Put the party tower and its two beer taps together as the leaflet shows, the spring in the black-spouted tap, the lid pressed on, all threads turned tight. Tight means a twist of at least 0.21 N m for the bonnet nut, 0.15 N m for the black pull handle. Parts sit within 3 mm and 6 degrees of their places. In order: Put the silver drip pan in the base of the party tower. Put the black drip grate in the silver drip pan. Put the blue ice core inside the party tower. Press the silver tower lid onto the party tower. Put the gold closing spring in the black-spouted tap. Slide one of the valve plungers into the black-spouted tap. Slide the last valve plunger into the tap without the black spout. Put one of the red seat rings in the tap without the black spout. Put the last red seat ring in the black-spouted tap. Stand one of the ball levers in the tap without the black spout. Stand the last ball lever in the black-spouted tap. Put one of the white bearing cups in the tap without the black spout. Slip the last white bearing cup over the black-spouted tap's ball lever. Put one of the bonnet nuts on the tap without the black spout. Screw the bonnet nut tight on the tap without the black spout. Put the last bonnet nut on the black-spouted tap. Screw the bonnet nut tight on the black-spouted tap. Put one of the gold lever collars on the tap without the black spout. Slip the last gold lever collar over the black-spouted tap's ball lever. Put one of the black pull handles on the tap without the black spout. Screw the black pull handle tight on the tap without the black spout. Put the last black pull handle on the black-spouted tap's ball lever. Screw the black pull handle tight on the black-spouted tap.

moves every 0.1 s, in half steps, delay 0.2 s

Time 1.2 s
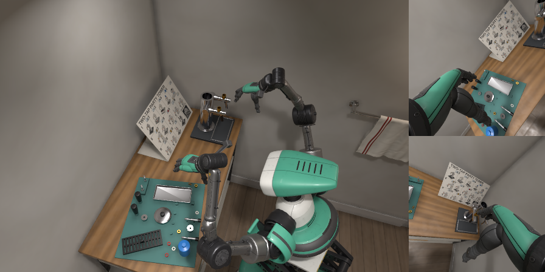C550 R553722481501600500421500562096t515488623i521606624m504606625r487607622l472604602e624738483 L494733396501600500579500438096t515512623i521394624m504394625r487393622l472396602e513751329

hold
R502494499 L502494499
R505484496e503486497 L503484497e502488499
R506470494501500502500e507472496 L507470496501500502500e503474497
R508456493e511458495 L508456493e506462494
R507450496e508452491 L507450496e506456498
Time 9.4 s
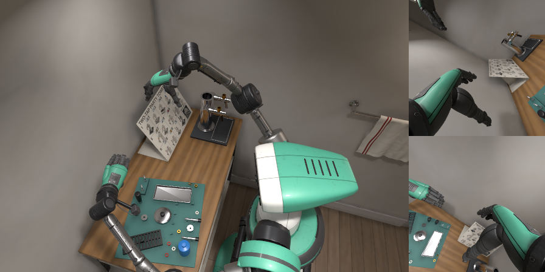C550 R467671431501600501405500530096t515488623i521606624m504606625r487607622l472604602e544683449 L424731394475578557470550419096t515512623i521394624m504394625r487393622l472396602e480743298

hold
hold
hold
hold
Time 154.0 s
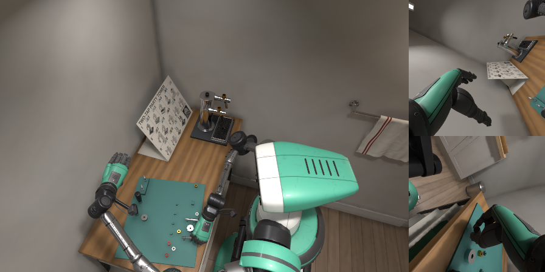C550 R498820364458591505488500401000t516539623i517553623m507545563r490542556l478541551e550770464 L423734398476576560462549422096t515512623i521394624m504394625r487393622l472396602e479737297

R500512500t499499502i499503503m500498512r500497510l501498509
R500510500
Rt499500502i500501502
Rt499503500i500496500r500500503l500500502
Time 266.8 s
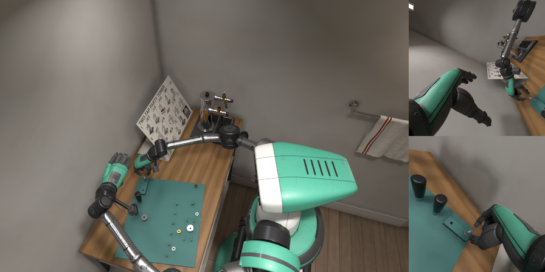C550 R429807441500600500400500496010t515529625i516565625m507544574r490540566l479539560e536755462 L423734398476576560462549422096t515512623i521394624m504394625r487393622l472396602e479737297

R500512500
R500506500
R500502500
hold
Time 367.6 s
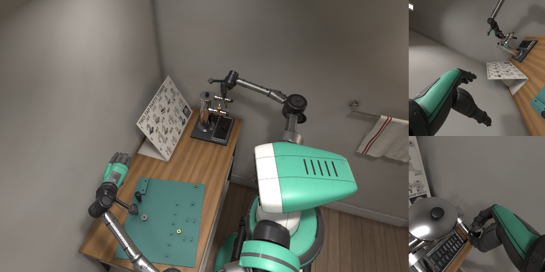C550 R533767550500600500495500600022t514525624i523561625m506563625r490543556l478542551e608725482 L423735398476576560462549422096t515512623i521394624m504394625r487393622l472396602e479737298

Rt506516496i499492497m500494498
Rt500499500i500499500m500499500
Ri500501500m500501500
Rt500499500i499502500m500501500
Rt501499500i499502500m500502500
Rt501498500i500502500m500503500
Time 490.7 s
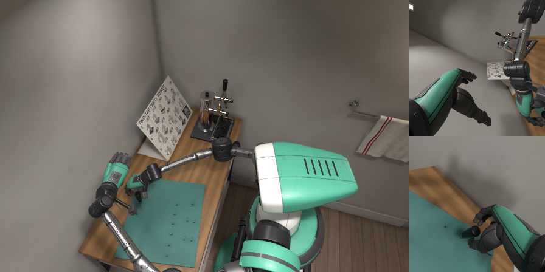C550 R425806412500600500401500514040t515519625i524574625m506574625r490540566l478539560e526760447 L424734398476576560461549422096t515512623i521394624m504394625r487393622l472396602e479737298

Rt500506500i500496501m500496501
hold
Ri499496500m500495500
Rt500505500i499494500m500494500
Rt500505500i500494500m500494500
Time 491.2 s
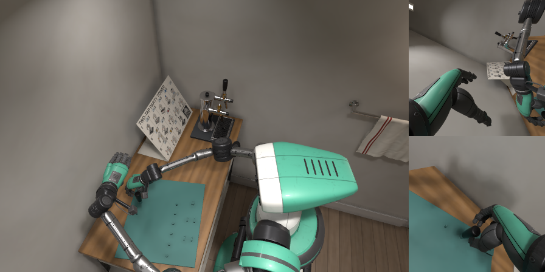C550 R425806412500600500401500514032t515524625i524571626m506571626r490540566l478539560e526760447 L423734398476576560461549422096t515512623i521394624m504394625r487393622l472396602e479737298

Ri500495500m500494500
Rt500502500i500494500m500494500
Ri500498499m500498499
Rt501509498i500496499m500497498r500500499l501500499
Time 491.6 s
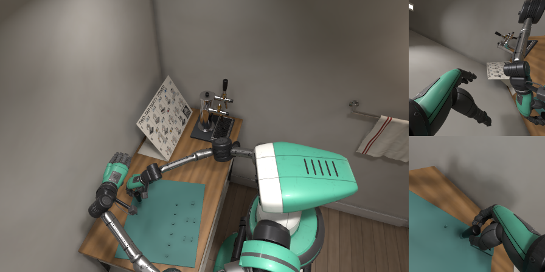C550 R425806412500600500401500514023t515527625i524566626m506565626r490540566l478539560e526760447 L423734398476576560461549422096t515512623i521394624m504394625r487393622l472396602e479737298

Rt502516495i499495498m500495497r500500497l501500497
Rt502520494i499492498m500492497
Rr500500497
R502490499i498491497m499491496r500500497l501500497
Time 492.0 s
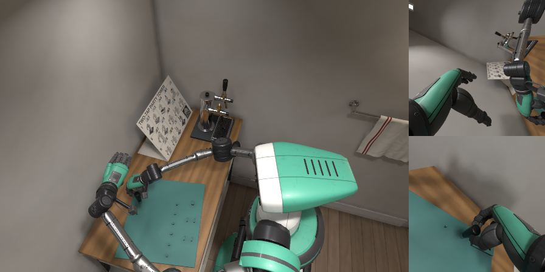C550 R425806412500600500401500514021t515528624i524565625m506564625r490540564l479539558e526760447 L423735398476576560461549422096t515512623i521394624m504394625r487393622l472396602e479737298

R502474499t501517495
R500462500r500500497
R500462500m500491497r500501497l500500498
R500472500
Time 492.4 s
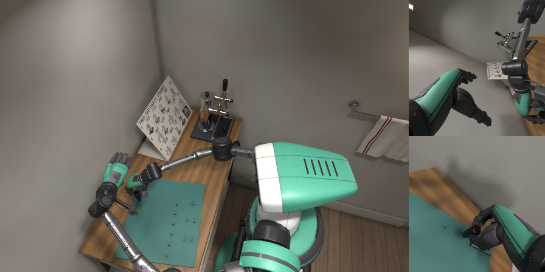C550 R425803412500600500401500514020t515529624i523564625m506564625r490540561l479539555e526759447 L423735398476576560461549422096t515512623i521394624m504394625r487393622l472396602e479737298

Re497488503
Ri499491498r500501498l500501498
hold
hold
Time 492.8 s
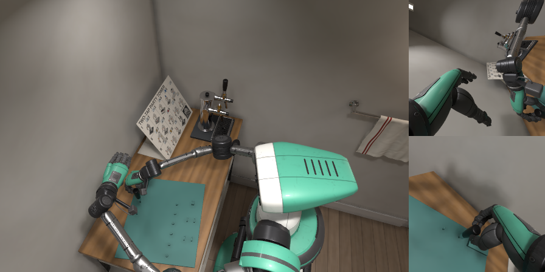C550 R425799412500600500401500514020t515529624i523564625m506564625r490541558l479539553e526757448 L423734398476576560461549422096t515512623i521394624m504394625r487393622l472396602e479737298

R515488514r499501499l500501499
R529474533
R545460557
R557452568
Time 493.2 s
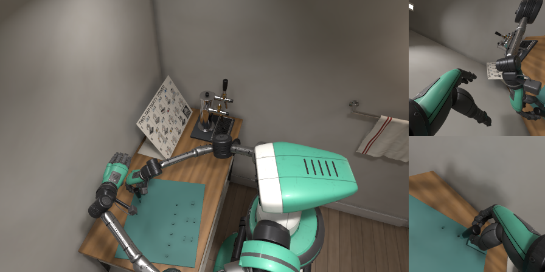C550 R426798413500600500401500514020t515529624i524564626m506564625r490542557l479540551e526756449 L423735398476576560462549422096t515512623i521394624m504394625r487393622l472396602e479737298

R563446577
R565446576e559478568
R565444576
R566444578
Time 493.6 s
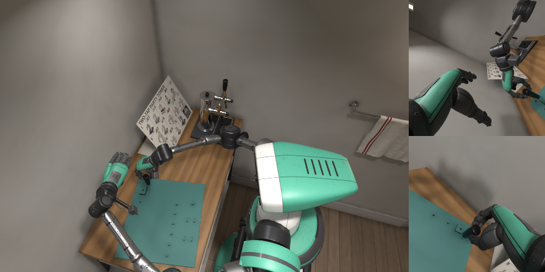C550 R438788428499600500401499514020t515529624i524564626m506564625r489542556l478541551e536755462 L423734398476576560461549422096t515512623i521394624m504394625r487393622l472396602e479737298

R566446578
R568446577
R567444576
R567444576
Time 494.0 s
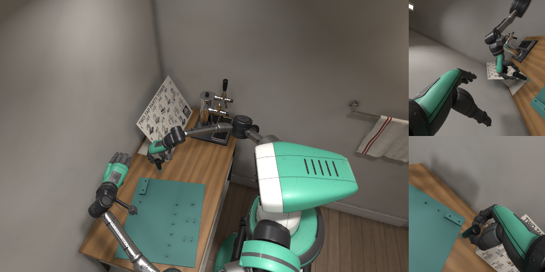C550 R452777444499600500401499514020t515529624i524564626m506564625r489542556l478541551e550751474 L423735398476576560461549422096t515512623i521394624m504394625r487393622l472396602e479737298

R568446577
R570446577
R569446575
R571446574t500517495i499491497m500492497r500501499l500501500
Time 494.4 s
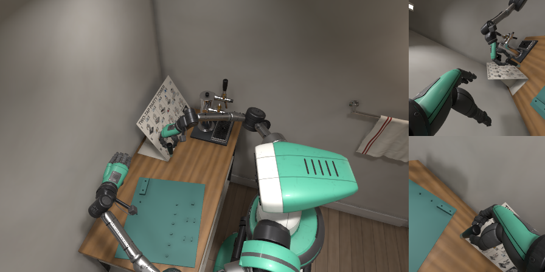C550 R464767457499600500401499514020t515529624i524564626m506564625r489542556l478541551e565745482 L423735398476576560461549422096t515512623i521394624m504394625r487393622l472396602e479737298

R571448574
R569448575
R569448573
R571448572
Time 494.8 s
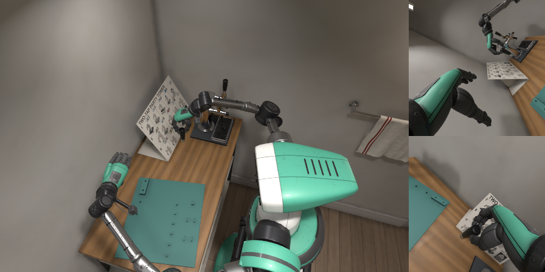C550 R478757473499600500401499514020t515529624i524564625m506564625r490543556l478542551e580739485 L423735398476576560461549422096t515512623i521394624m504394625r487393622l472396602e479737298

R571448574
R571448574
R571450574
R574454576
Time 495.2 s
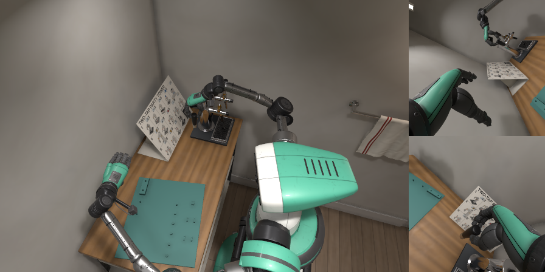C550 R494745490500600500401500514020t514529624i524564625m506564625r490543556l478542551e594732485 L423734398476576560461549422096t515512623i521394624m504394625r487393622l472396602e479737298

R572456576
R572458578
R573464580e518494497
R570472579
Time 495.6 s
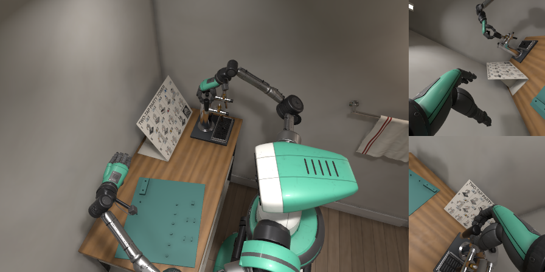C550 R509736505500600500401500514020t514529624i524564625m506564625r490543556l478542551e604727483 L424734398476576560461549422096t515512623i521394624m504394625r487393622l472396602e479737298

R559488570
R545502557
R527516533
R510522514
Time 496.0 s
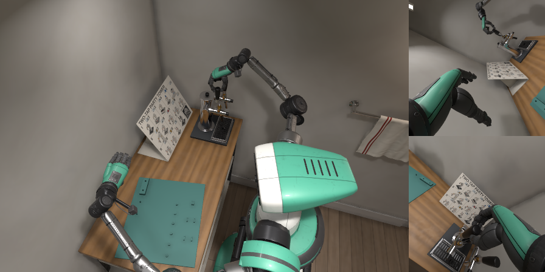C550 R523731520499600500401499514020t514529624i524564625m506564625r490543556l478542551e608726482 L424734398476576560461549422096t515512623i521394624m504394625r487393622l472396602e479737298

R502520499
R499510498
R500504500
hold
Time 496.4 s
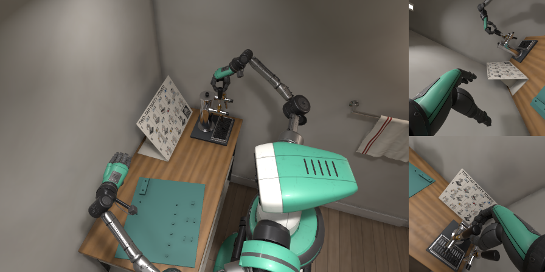C550 R525735523500600500401500514020t514529624i524564625m506564625r490543556l478542551e610725481 L424734398476576560461549422096t515512623i521394624m504394625r487393622l472396602e479737298

Rt502518495
hold
hold
hold
hold
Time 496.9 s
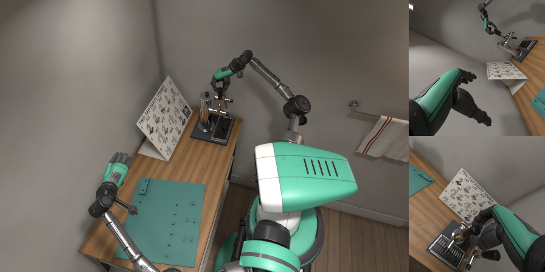C550 R525736523500600500401500514020t514529624i524564625m506564625r490543556l478542551e611724481 L423734398476576560461549422096t515512623i521394624m504394625r487393622l472396602e479737298

R500504500
R500508500
R502510499
R502508499
R500506500
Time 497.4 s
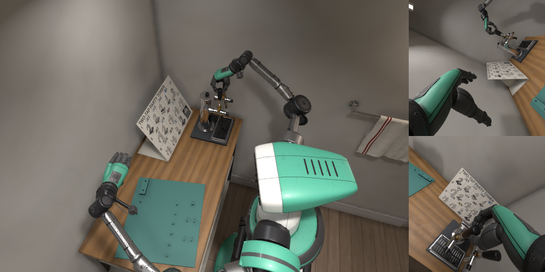C550 R525737523500600500401500514020t514529624i524564625m506564625r490543556l478542551e611724481 L423734398476576560461549422096t515512623i521394624m504394625r487393622l472396602e479737298

R500504500
R499504498
R501504497
R502504499
